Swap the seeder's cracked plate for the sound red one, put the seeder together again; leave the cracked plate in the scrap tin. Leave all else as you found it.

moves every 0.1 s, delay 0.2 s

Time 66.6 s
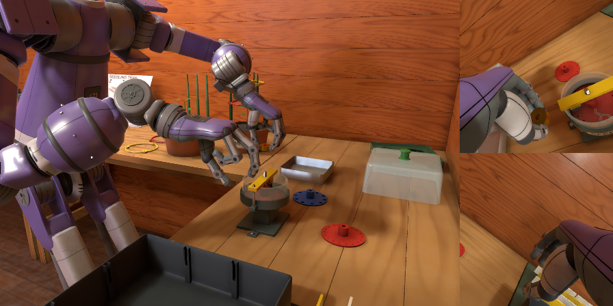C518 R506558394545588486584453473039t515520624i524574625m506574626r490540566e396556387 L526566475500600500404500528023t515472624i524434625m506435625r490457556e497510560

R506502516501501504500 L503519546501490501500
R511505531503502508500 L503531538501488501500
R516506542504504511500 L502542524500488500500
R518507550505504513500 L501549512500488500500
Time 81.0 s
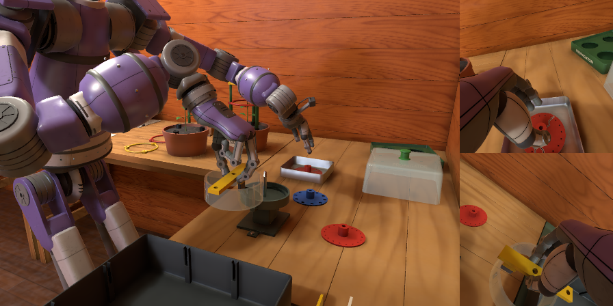C518 R504560400499600500589500455017t515531624i524562625m506563625r490543556e421535373 L568583524538592494475503403041t515481624i523425625m506425625r490460566e496520557

L501499461498518499500
L501500459498519499500
L501500460499519500500
L501500460499519500500e506501490
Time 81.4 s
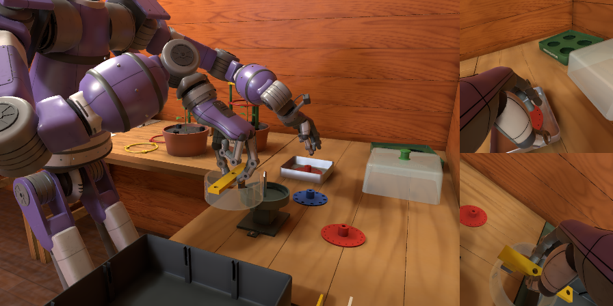C518 R504560400500600500589500455017t515531624i524562625m506563625r490543556e421535373 L568581508535592482450501413041t515481624i523425625m506425625r490460566e497520555

L501500460498518499500e506500489
L501500461498518499500
L502500460498518500500
L502501461498518500500
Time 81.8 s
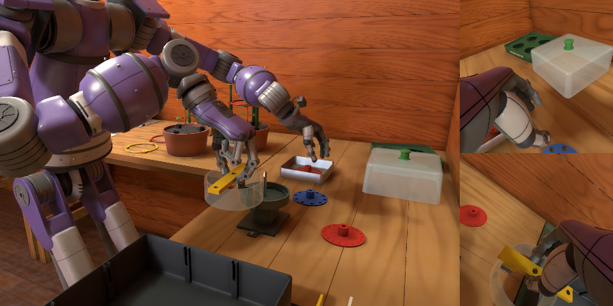C518 R504560400500600500589500455017t515531624i524562625m506563625r490543556e421535373 L568581491529591471428500430041t515481624i523425625m506425625r490460566e499521550

L501500459498519499500
L501500459498519499500
L502500460498518500500e507500483
L502500459498519500500e508499482
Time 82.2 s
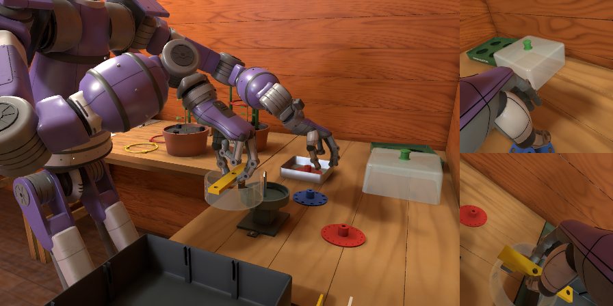C518 R504560400500600500589500455017t515531624i524562625m506563625r490543556e421535373 L568581471519590462411500455041t515481624i523425625m506425625r490460566e502523543

L502500460498518499500e507500481
L501500460498518499500e507500479
L502499459498519499500
L502502461498519500500
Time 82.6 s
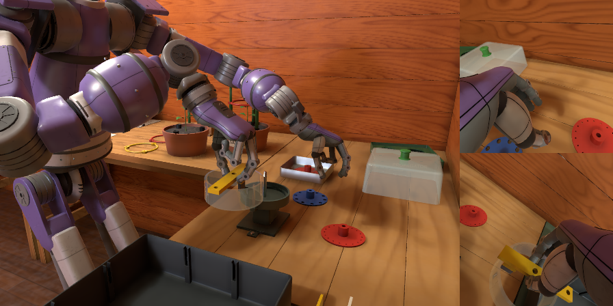C518 R504560400500600500589500455017t515531624i524562625m506563625r490543556e421535373 L568582455509589456403499477041t515481624i523425625m506425625r490460566e504523536

L502504464498518500500
L502509468499517499500
L501515473499516499500
L501522480499510499500
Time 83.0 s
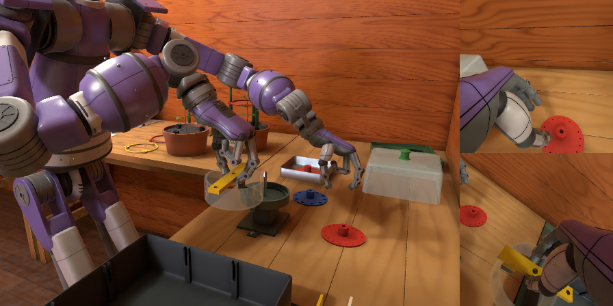C518 R504560400500600500589500455017t515531624i524562625m506563625r490543556e421535373 L568582439497588453400499505041t515481624i523425625m506425625r490460566e507523526

Rt501518495 L501527485
L500530491
L500527496
L500517500
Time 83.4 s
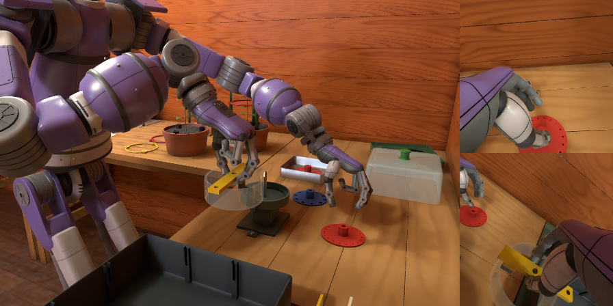C518 R504560400500600500589500455017t515531624i524562625m506563625r490543556e421535373 L568591429490588453402500521041t515481624i523425625m506425625r490460566e506526514

hold
Rt503519493i499491497
hold
L500502501
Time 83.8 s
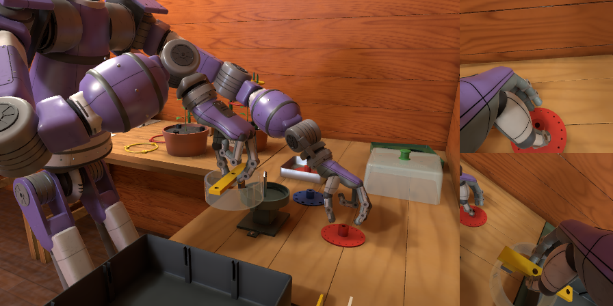C518 R504560400500600500589500455017t514530624i524562625m506563625r490543556e421535373 L568598428491588453402500520041t515481624i523425625m506425625r490460566e504529509

L500508503
L500514504t500496500i500503500m500503500
L500515503500500501500t500494500i500505500m500505500
L500513502m500505500
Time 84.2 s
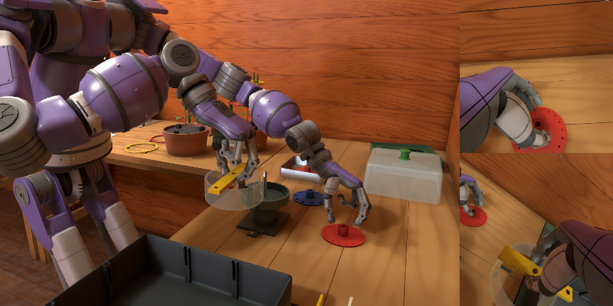C518 R504560400500600500589500455017t515531624i524562625m506563625r490543556e421535373 L568600429491588453402500520041t515481624i523425625m506425625r490460566e504529509

L500508500t500498500i500501500m500501500
Lt500492498i500504499m500504498r500500499
Lt500498500i500501500m500501500r500500499
Lt500492498i500504499m500504499r500500498
